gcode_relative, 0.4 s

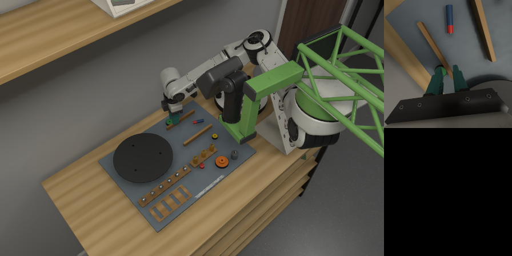R 852 162 59, 0 0 -100, -99 14 0, 26. Base. Camera 16 567 1120, 55 -32 -77, -52 -85 -1

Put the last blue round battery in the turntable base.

G91 G1 X0.0 Y-0.3 Z0.1
M100 (base) -23.1 -63.5 0.1
